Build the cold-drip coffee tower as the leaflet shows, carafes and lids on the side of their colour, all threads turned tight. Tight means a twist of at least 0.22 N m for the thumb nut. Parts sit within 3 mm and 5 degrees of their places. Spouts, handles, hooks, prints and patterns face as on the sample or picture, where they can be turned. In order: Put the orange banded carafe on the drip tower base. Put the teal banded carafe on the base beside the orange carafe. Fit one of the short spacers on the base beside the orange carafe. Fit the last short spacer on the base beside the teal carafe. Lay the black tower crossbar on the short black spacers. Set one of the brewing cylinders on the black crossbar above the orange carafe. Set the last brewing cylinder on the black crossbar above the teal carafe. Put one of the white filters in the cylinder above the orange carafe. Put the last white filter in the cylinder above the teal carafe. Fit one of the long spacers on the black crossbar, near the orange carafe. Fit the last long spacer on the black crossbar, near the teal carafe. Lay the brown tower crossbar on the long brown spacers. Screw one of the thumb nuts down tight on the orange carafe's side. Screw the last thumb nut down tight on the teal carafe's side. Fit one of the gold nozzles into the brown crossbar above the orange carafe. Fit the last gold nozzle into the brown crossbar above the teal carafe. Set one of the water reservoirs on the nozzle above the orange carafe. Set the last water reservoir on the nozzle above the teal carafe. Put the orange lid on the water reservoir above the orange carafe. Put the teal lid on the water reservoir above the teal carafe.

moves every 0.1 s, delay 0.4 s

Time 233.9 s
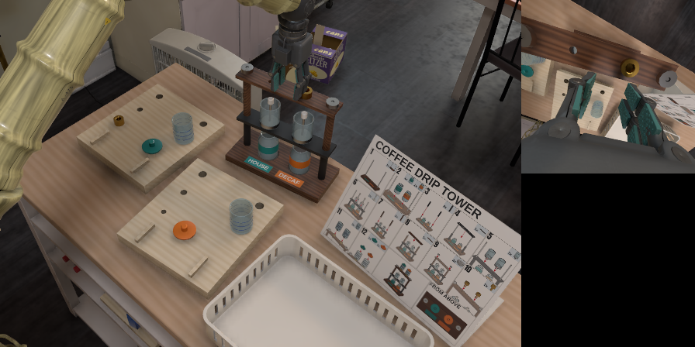C548 R518722524500600500585500448051e452602448

R445526520500498501500
R446527522500498500500
R446528525500498500500
R446527525500498501500
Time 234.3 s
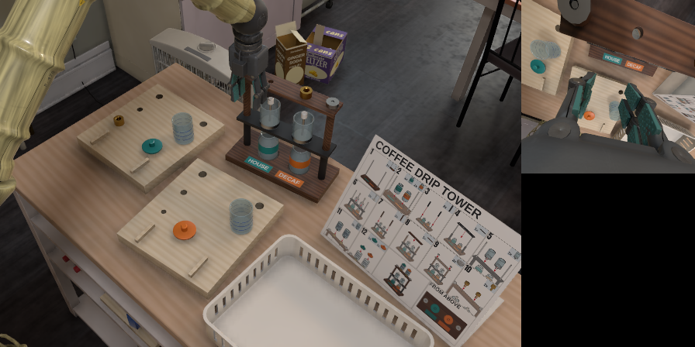C548 R493733527500600499586499450051e440597453

R446527524500498501500
R447527524501498500500
R447527524500498500500
R447527525500497500500
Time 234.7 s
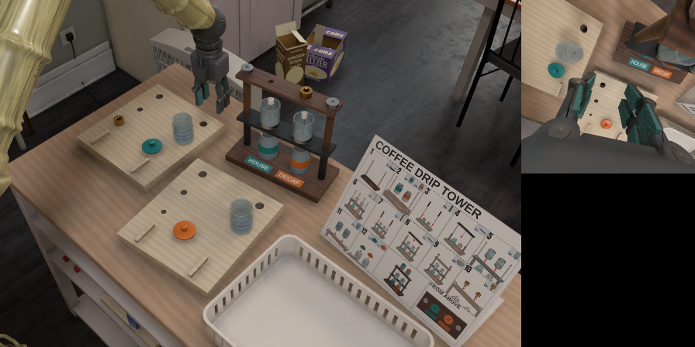C548 R469745537500600499588499452051e428601463

R446528525
R447527524501498500500
R447526524501498501500
R448527523500498501500
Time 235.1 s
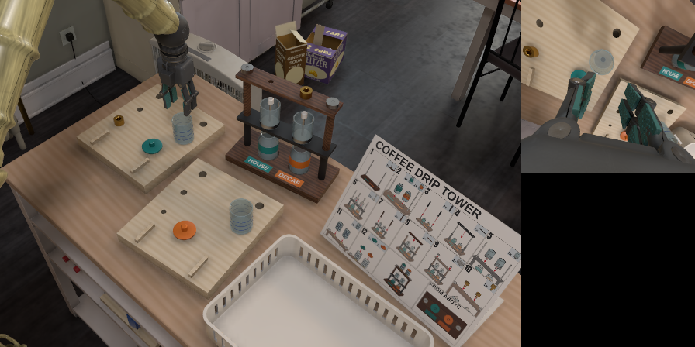C548 R446757547500600498590499455051e416608474

R448527524500498500500
R450527523
R455526519e478525515
R464525515e491524512
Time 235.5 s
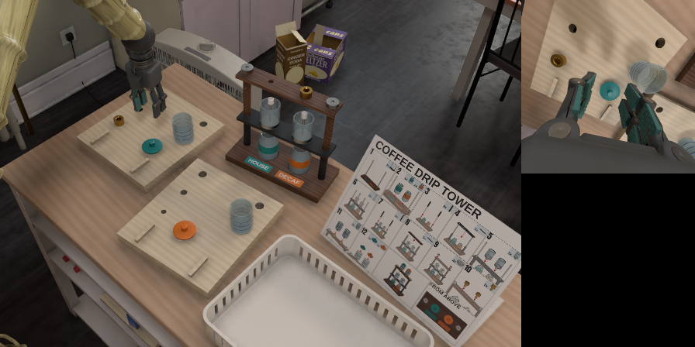C548 R423769557500600499591499458051e402617484

R478521511e501519508
R488518506e507515505
R495511503
R498506500
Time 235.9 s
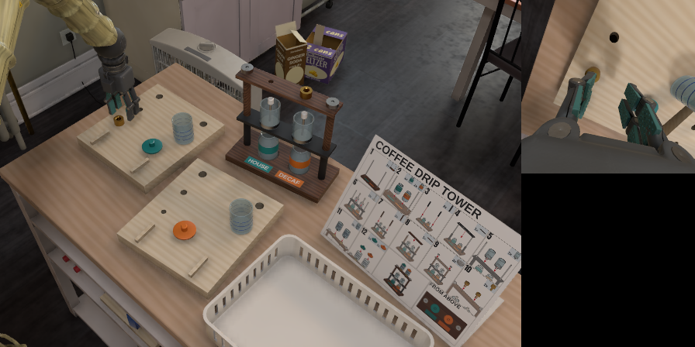C548 R402781566501600498591498460051e389629491

R499501500
hold
hold
hold
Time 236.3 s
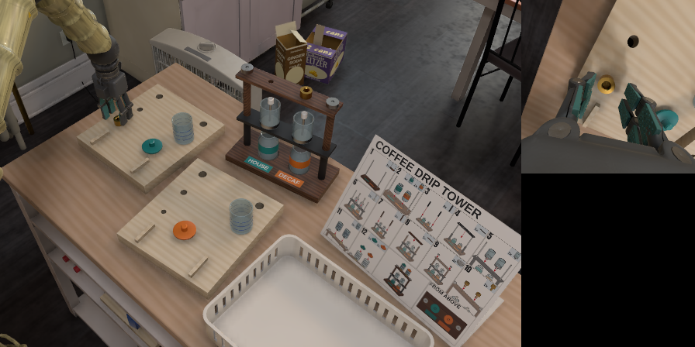C548 R397788569501600498591499460051e390636494

hold
hold
hold
R501500500
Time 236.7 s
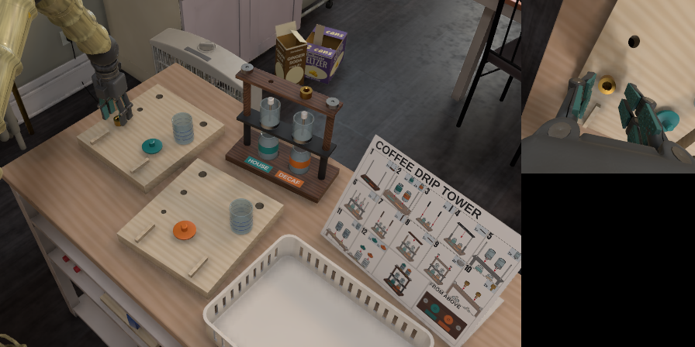C548 R397788569501600499591499460051e390637494

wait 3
R499503501
R498507503501500501500
R499512504
R500514503
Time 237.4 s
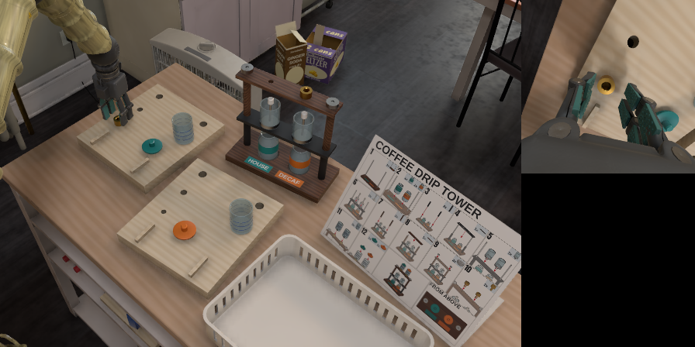C548 R397788569501600499591499460051e390637494

R499511501
R499506500501500500468
hold
R500499499500500500500
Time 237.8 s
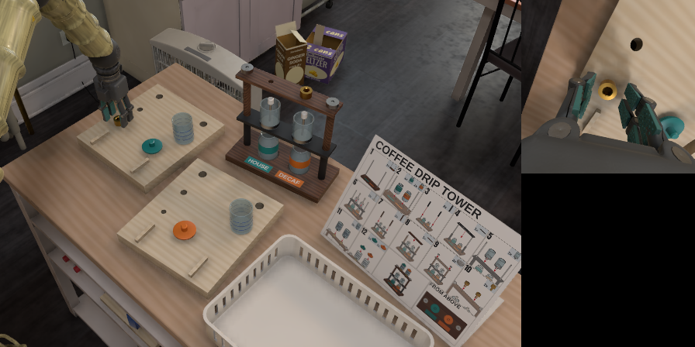C548 R397792570500600499591500460051e391639495

hold
hold
hold
hold
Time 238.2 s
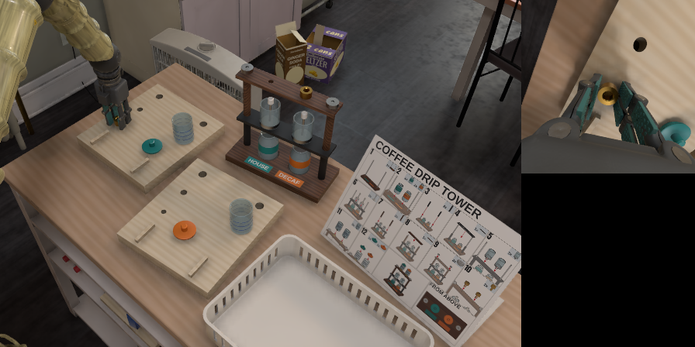C548 R396794570499600500591500460028e391642496

R500497500
R500494500
R500488500
R500482499
R500475499
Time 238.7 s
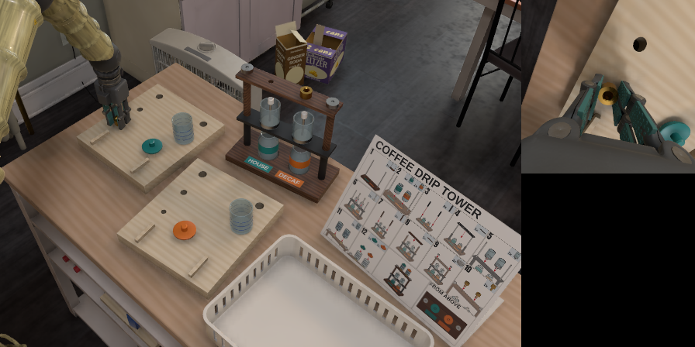C548 R396794570500600500591500460028e391642496

R501469499
R509465498
R518462496
R530459492
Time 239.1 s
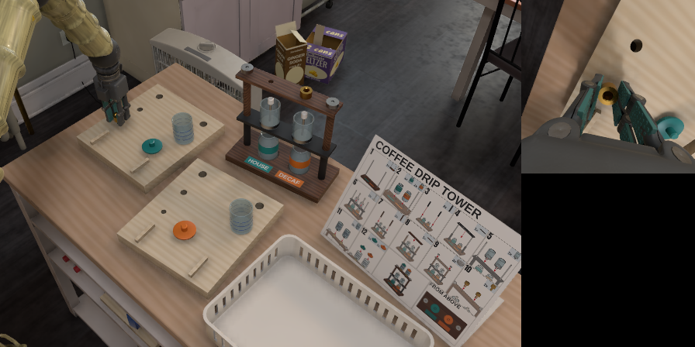C548 R397789570500600500591500460028e391638495

R539458490500501500500
R544459489499502500500
R545460489499502500500
R546461488
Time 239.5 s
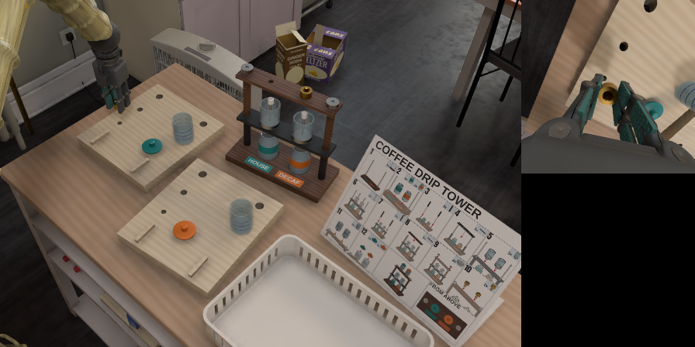C548 R400774569500600500592500460028e393627490

R547461488500502500500
R548461488500503500500
R548461488
R547462488499502499500
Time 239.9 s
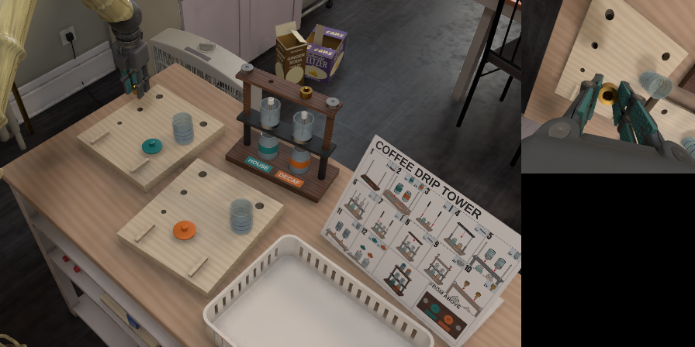C548 R419756565499600500591500458028e403614481

R547463488499502500500
R547464488500502500500
R550464488500502500500
R551467487500502500500
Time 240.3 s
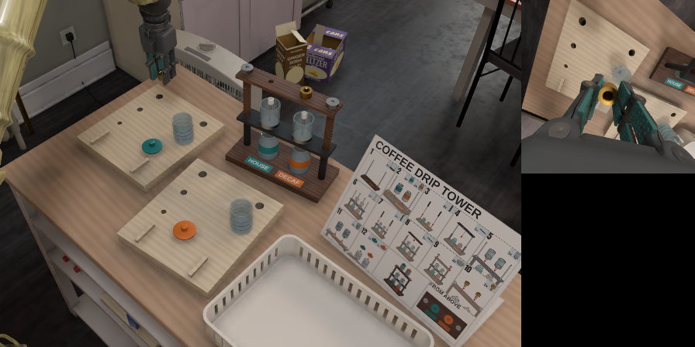C548 R440739560499600500589501455028e415604472

R553469487500502499500
R554475487500502499500
R556481486499502500500
R557490486500502500500
